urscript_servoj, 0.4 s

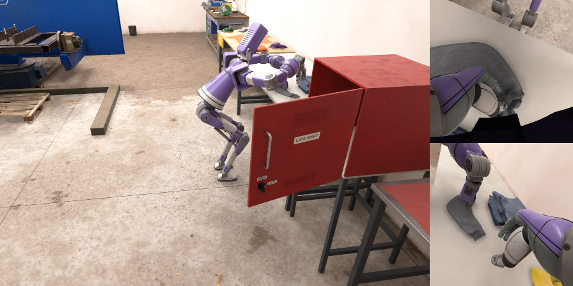R joints 146 73 -86 106 113 -69 -14, 510 -246 993, 6 7 -100, 64 76 9, 42, tips 15 18 125, 21 75 125, 4 75 126, -12 76 122. L joints 127 26 -89 99 79 -102 -48, 532 122 838, 41 69 -60, 30 52 80, 0, tips 15 -40 123, 20 -56 125, 4 -56 124, -12 -52 122. Torso joints 261. Base. Camera -467 -2408 1742, 13 86 -50, 99 -15 0
servoj([2.5493, 1.2661, -1.4961, 1.8450, 1.9664, -1.2072, -0.2453]) # right
rq_move(144) # right
set_thumb([0.015, 0.018, 0.125]) # right
set_index([0.021, 0.075, 0.125]) # right
set_middle([0.004, 0.075, 0.126]) # right
set_ring([-0.012, 0.076, 0.122]) # right
servoj([2.2156, 0.4490, -1.5526, 1.7337, 1.3706, -1.7839, -0.8415]) # left
rq_move(254) # left
set_thumb([0.015, -0.040, 0.123]) # left
set_index([0.020, -0.056, 0.125]) # left
set_middle([0.004, -0.056, 0.124]) # left
set_ring([-0.012, -0.052, 0.122]) # left
set_torso([0.261])
set_base([0.000, 0.000, 0.0000])

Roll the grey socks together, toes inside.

servoj([2.5460, 1.2674, -1.4979, 1.8461, 1.9655, -1.2034, -0.2471]) # right
set_ring([-0.012, 0.075, 0.122]) # right
servoj([2.2316, 0.4279, -1.5973, 1.7391, 1.3585, -1.7752, -0.8120]) # left
rq_move(255) # left
set_thumb([0.017, -0.054, 0.118]) # left
set_index([0.020, -0.047, 0.122]) # left
set_middle([0.004, -0.053, 0.123]) # left
set_torso([0.262])
